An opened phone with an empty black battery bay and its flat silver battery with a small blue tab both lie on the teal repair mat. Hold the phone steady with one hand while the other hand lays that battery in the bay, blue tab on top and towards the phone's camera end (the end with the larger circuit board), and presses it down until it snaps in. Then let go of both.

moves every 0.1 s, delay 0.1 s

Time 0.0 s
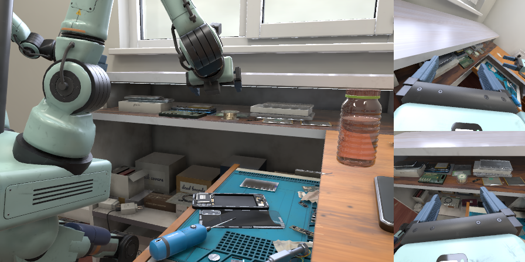C511 R513511451518538591598489485094e459429415 L422496522595524520526476407094e335433463

hold
R500497500 L500498500
R500491500e498491494 L500491500e500492500
R500483500e497482489 L500482500e500483500
R500474501e495474487 L500473500e500475499
R500468501e492471487 L500468501e499473496
R500467501e492472489 L500468501e499473496
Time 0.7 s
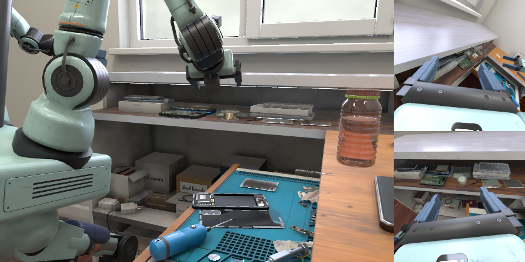C511 R513505452519538591598489485094e457422412 L422489522595524520526476407094e334426462

R500470500e495473491 L500470501e499473498
R501471500e496473493 L500471500e500473499
R501473500e498473494 L501472500e500473500
R500473500e498473494 L500472500e500473500
R500475500e501473494 L500475500e501473502
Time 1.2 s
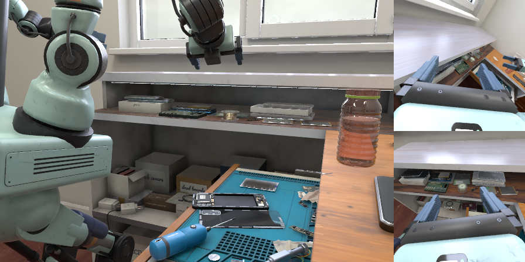C511 R513492452519538591598489485094e455411408 L422477522595524520526476407094e334415461

R500480500e505475495 L500481500e502474505
Re505484495 L500489500e502482505
R500496500 L500496500
R499499499
hold
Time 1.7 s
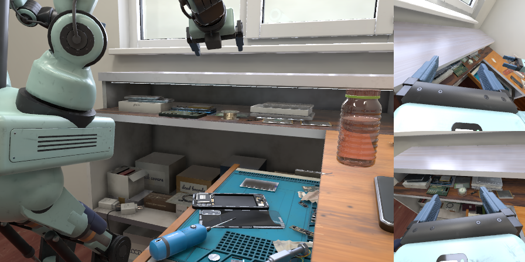C511 R513486452518538590598489485094e457405407 L422471522595524520526475407094e335408462

hold
hold
hold
hold
R500500500
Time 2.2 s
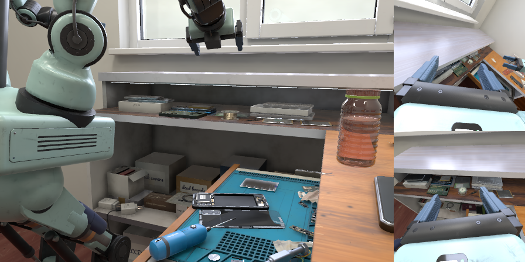C511 R513486451519538591598489485094e456405407 L422471522595524520526475407094e335408462

Le505498498
L500500499
R501503500499500500500 L503503496500502501500
R502507499497499500500 L508506492499504503500
R505514497494498500500 L516514483499509506500
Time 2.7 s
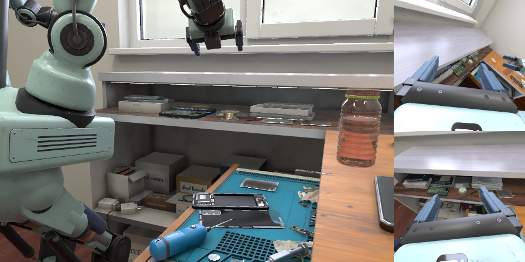C511 R513486451519539590598489485094e457405407 L422471521595525519525476406094e336408462

R508522496491496501500 L525522473498514509500
R511531494488496501500 L534531462498519512500
R513538493486495502500 L539537455498522514500
R514541491485496501500 L541541450498523516500
R514543490485497501500 L541543448498523516500
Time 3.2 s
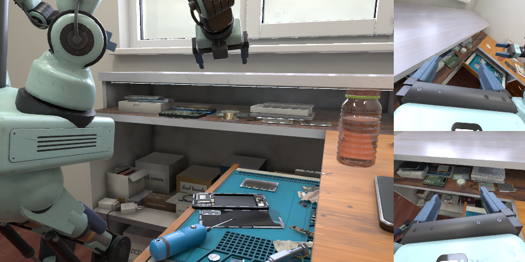C511 R517497449513552585599488492094e467407410 L435482508592539497507475403094e342409473

R515543490486498501500 L539544447498521516500
R515543490487500502500 L538544447497518516500
R515543490488502502500 L537544447496515515500
R515542490488504502500 L537543447496512515500
R515542490489505502500 L537543447495510514500e553522533
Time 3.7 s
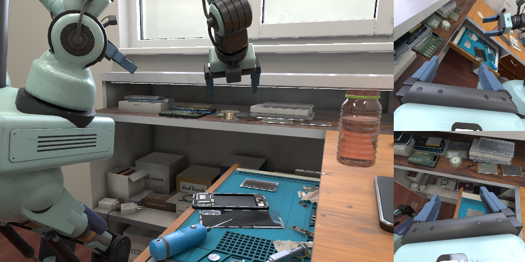C511 R523515445511567573599489495094e480413415 L451500487576557471487470406094e358415490

R514542490490506502500 L536542446494507513500e557524528
R514542490491508502500 L536542446493504512500e560527523
R513541490492509502500 L535541446494502512500e562528516
R513541489493509503500 L535540445495500512500e561533513
R513541489494510503500 L535539445496499511500e560538511
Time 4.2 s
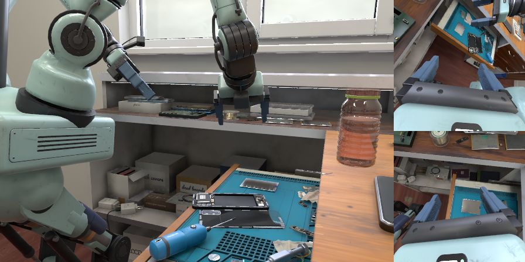C511 R529533442516576563599491486094e492421419 L467518465562567459485459410094e382426500

R513541489495510504500 L534538444498498510500e558548514
R512540490496510504500 L534539444500498509500e557556512
R513540490497510505500 L535538446504497508500e558559504
R513540490499510504500 L535539447507496506500e560555489
R512537490500510504500 L535539447511496503500
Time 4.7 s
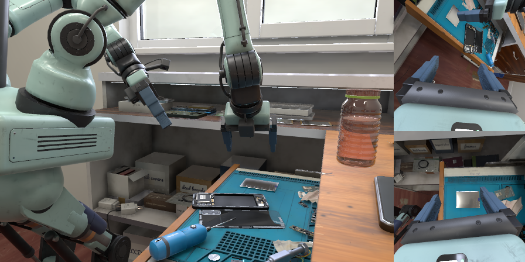C511 R535549437519581555596495473094e504434423 L482534442553575460494457410094e407447502

R511533491500509504500 L535540447515497500500
R509525494500507503500 L534539447518497496500
R506518496500505502500 L533538448522497493500
R503510498 L530534451522497491500
L526529456522497489500
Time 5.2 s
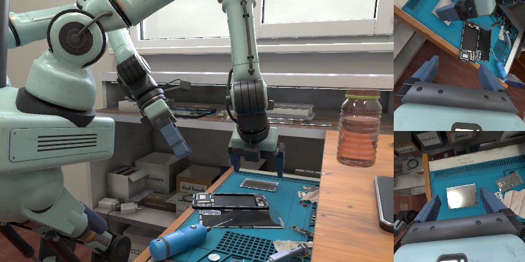C511 R539561435521582553593500463094e510443424 L496551421555581481498478402094e431464481

L520522466518498490500
R500500500 L514514476513499492500e515520459
L508507487507499495500e508514477
L504503494e503508492
hold
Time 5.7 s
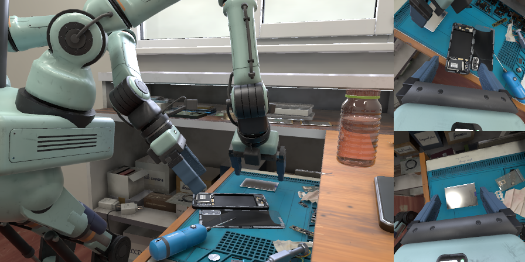C511 R539562434521582553593500463094e510443424 L503558409564577499499499400094e438471465

L501500500501500499500
hold
hold
hold
L500501500500500500494
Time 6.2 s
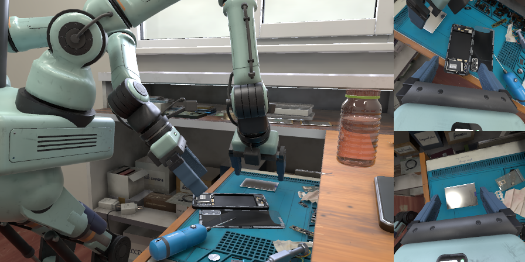C511 R539562434521582553593500463094e510443424 L504558409565576500499500400094e438471464

R500501500 L500503501
R501501501 L499506501
R501502501 L499507501
L499508501
L500508501
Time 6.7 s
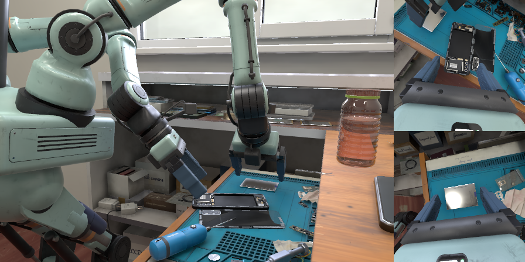C511 R539562435521582553593500463094e510444424 L503560409565576500499500400088e439473464

R500501501 L499508501
R501502502 L499508501
R501503503 L500507501
R502504503 L502506501
R502505503 L503506500
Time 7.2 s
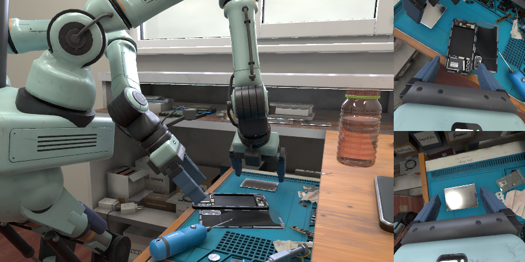C511 R539563436521582553593500463094e511444425 L503564409565576500499500400088e439475464

R502506503 L504506500
R502506503 L504506500
R502506502 L504505500
R501506501 L504505499
R500505501
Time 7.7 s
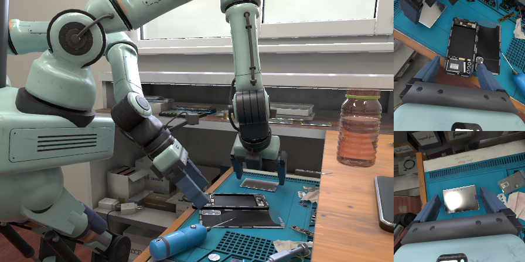C511 R540566437521582553593500463094e512447425 L505566409565576500499500400088e439477463

R500505500
R500504500
R500504500
R500504500
R500504500
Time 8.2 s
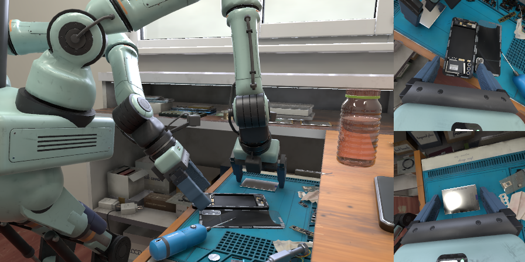C511 R540567437521582553593500463094e513448425 L505566409565576500499500400088e439477463

R500504500
R500504500
R500500500
hold
hold
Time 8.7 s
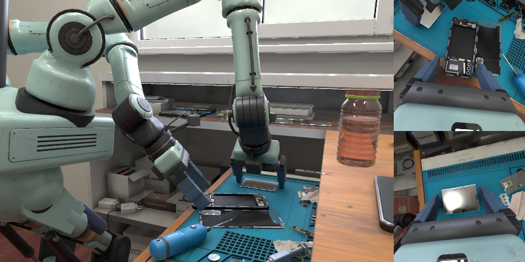C511 R540567437521582553593500463094e513449425 L505566409565576500499500400088e439477463

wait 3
R500499500
L499501500
R500498500
R500499500
L500500501
hold
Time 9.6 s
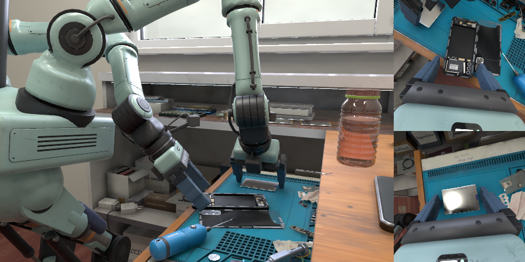C511 R540567437521582553593500463094e512448425 L505567409565576500499500400088e439478463

R500500500501500500492 L500500500500500500492
L500500500
L500500500500500500492
R500500500500500500492
L500500500500500500492
hold
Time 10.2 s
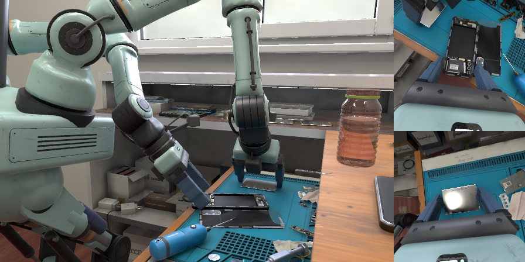C511 R540567437521582554593500463085e513448425 L505567409565576500499500400074e439477463

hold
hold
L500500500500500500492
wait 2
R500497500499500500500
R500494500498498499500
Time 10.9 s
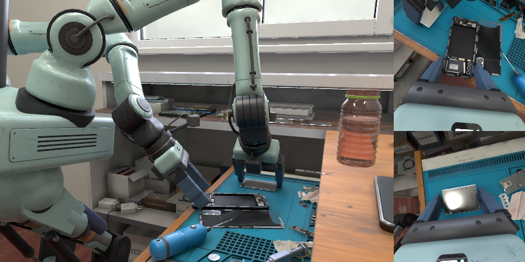C511 R540567437521582553593500463085e512448425 L505567409565576500499500400073e439477463

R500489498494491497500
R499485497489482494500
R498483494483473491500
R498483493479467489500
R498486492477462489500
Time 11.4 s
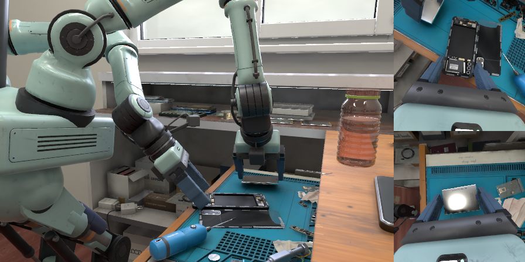C511 R540562435517587546598489484086e508440428 L505567409565576500499500400073e439477463

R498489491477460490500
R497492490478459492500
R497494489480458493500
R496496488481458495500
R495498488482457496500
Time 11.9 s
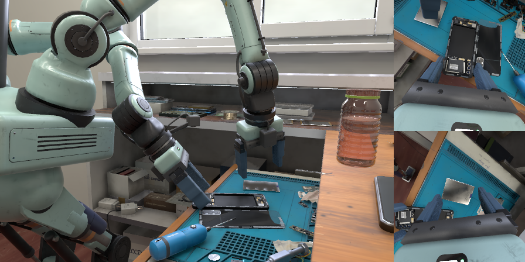C511 R538558431509596525587480545085e502434432 L505567409565576500499500400073e439477463

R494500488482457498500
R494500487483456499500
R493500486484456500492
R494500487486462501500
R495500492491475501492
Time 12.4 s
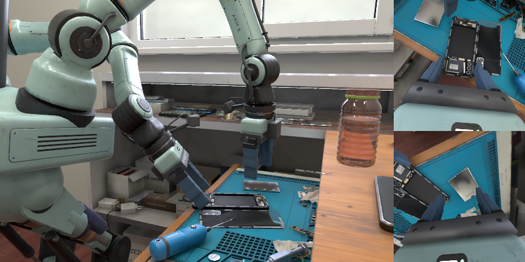C511 R536558426504600505543494590071e500433437 L505567409565576500499500400073e439477463

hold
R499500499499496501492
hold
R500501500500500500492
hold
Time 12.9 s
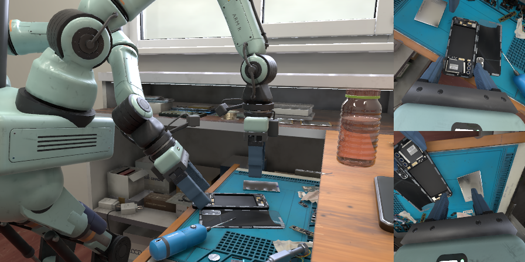C511 R535558425502600499528500596047e500434438 L505567409565576500499500400073e439477463

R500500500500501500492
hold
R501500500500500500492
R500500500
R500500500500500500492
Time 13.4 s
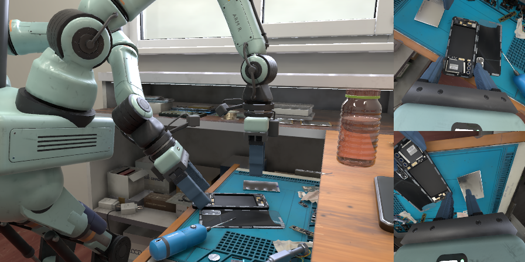C511 R535558425502600499528500596031e500434438 L505567409565576500499500400073e439477463

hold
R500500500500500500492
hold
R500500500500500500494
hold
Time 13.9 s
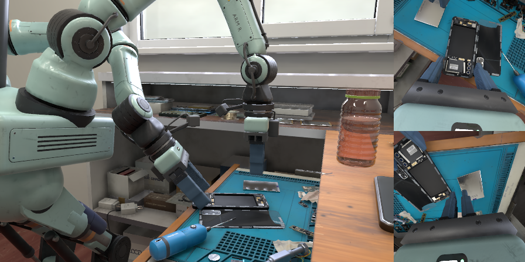C511 R535558425502600499528500596007e500434438 L505567409565576500499500400073e439477463

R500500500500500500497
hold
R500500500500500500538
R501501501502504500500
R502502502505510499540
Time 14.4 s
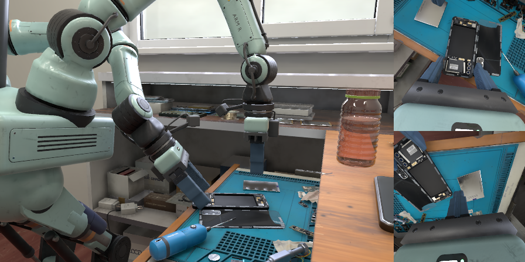C511 R535558425502600499528500596017e500434438 L505567409565576500499500400073e439477463

R503503505509520498522
R504505507513530498529
R505505509517537499500
R506505509519540500516
R506504509520540503500
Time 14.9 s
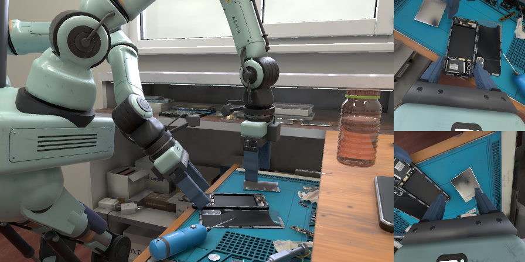C511 R537559427506599514560485579083e503434430 L505567409565576500499500400073e439477463

R506503510521540506508
R505502510522539509500
R505501510522539512500
R505502510522538515500
R505505509522536518500
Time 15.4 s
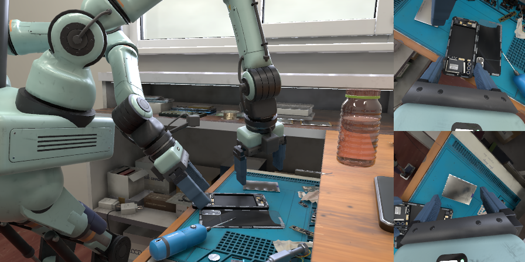C511 R539561431510592538594479528094e507439424 L505567409565576500499500400073e439477463

R504507508520532518500
R503508506517525515500
R502506505512517511500
R501504503
hold
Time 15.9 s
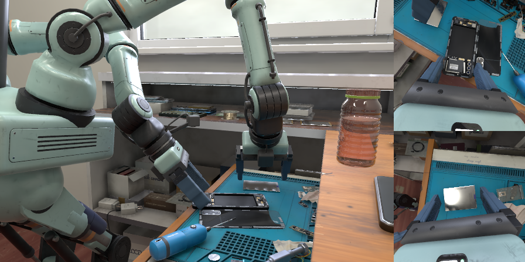C511 R540563434508583556599499487094e512447421 L505567409565576500499500400073e439477463

hold
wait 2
R500501500
R500502500
R499504500
R499506500
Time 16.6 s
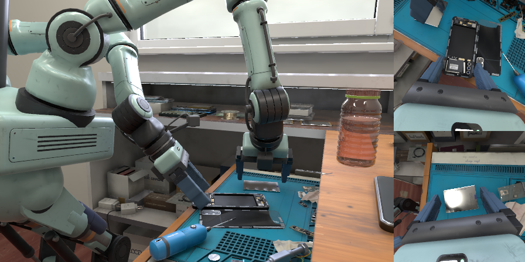C511 R540564434508582557599500485094e513447421 L505567409565576500499500400073e439477463

R499506500
R500506500
R500505500
R500505500
R500504500
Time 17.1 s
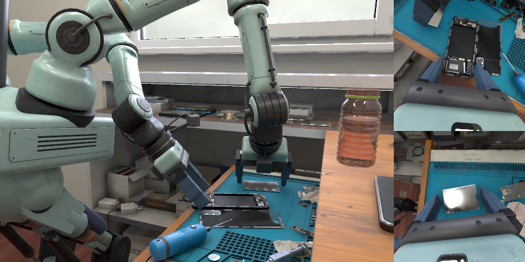C511 R540566434508582557599500485094e513449421 L505567409565576500499500400073e439477463

R500504500
R500504501
R500504501
R500503500
R500500500
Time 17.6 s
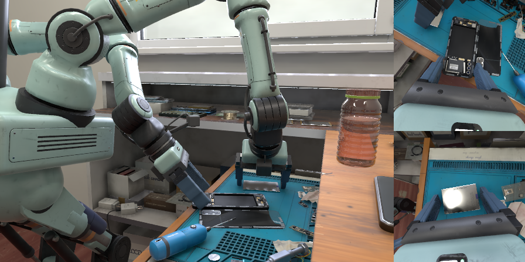C511 R540567434508582557599500485094e514450421 L505567409565576500499500400073e439478463

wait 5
R500499500
hold
R500498500
hold
R500499501500500500492
hold
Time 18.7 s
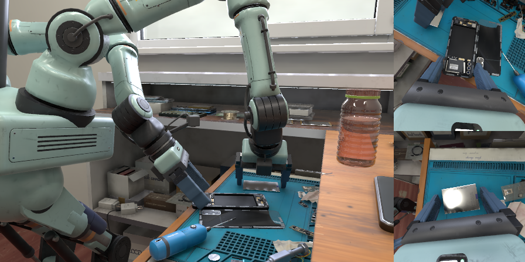C511 R540567434508582557599500485093e514450421 L505567409565576500499500400073e439477463

R500500500500500500492
hold
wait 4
R500498500
R500494500499498499500
R500488498495491495500
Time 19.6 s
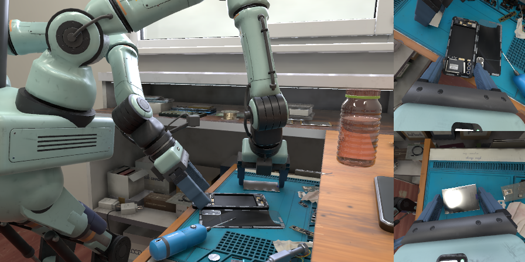C511 R540567434508582557599500485085e513449421 L505567409565576500499500400073e439477463

R499484496490482490500
R498482494484472486500
R498482492481466483500
R497485491480462483500
R497489489480460484500
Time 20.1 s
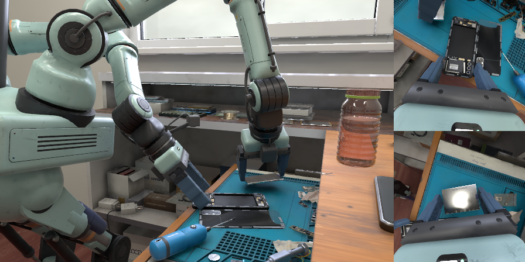C511 R539560432507590544597483519085e507439424 L505567409565576500499500400073e439477463

R496492489480458487500
R496495489481457488500
R496496488481457490500
R495498487482457492500
R494499487482456494500
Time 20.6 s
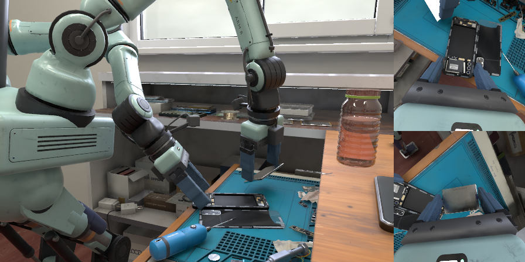C511 R538557428505598521564480575085e502433428 L505567409565576500499500400073e439477463

R493500486482456496500
R492500486483455498500
R492500485483456500500
R491499485483456503500
R490499485483456504500
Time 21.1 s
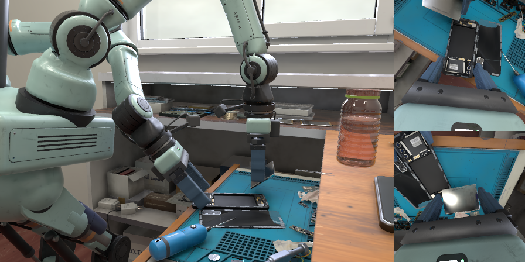C511 R535557422503600499505501600085e500432434 L505567409565576500499500400073e439477463

R489499485483456506500
R488499485483456508500
R487500485483456511500
R486501485483456513500
R486503485484457515500
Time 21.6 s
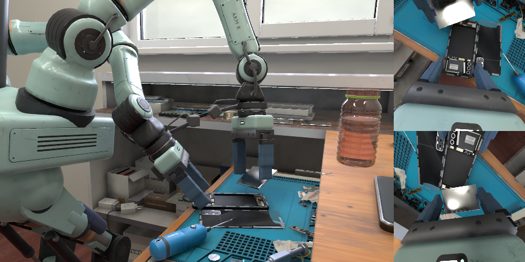C511 R530557415501597476444520580085e497434444 L505567409565576500499500400073e439477463

R486504485484458516500
R485506486484459518500
R485508487483460520500e495525538
R485511488484463521500e496529537
R487512489485468519500
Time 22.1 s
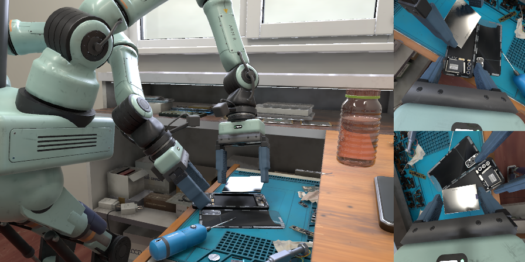C511 R524560409499589454405514528085e496442458 L505567409565576500499500400073e439477463

R491511492489477514500
R495509495494486509500
hold
R499503500
hold
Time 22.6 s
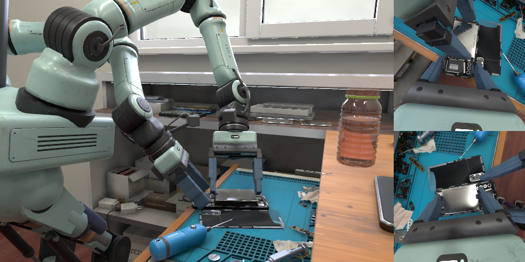C511 R521563407499582443400500501085e495449464 L505567409565576500499500400073e439477463

hold
R500500500
hold
R500501500
R501503501
R501505502
R501505501
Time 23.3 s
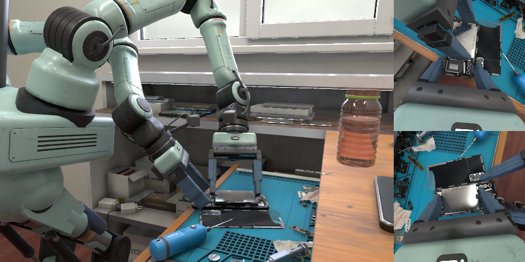C511 R521564407499582443400500501085e495450464 L505567409565576500499500400073e439477463

R500504500
R500503500
R500503500
hold
hold
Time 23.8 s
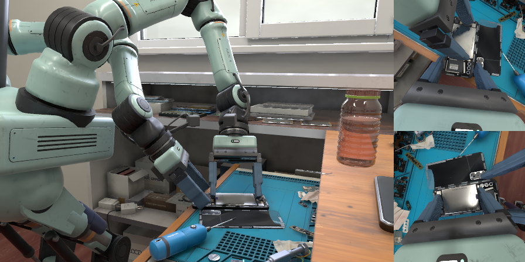C511 R521566407499582443400500501085e496451465 L505567409565576500499500400073e439477463

hold
R500500500500500500510
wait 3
R500499500
R500497500
R500496500
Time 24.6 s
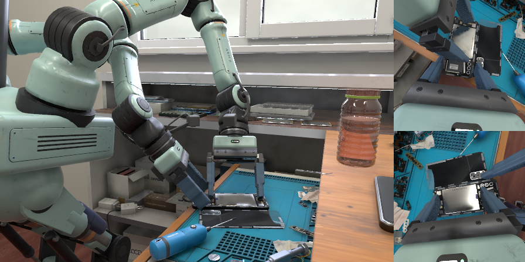C511 R521566407499582443400500501094e496451464 L505567409565576500499500400073e439477463

R500496500
hold
hold
hold
R500500500500500500460
R500500500500500500460
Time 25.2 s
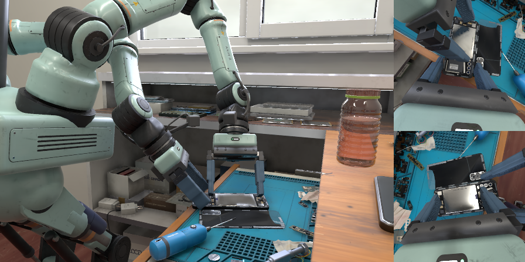C511 R521564407499582443400500501094e495450464 L505567409565576500499500400073e439477463

R500500500500500500460
hold
hold
R500500500500500500477
hold
hold
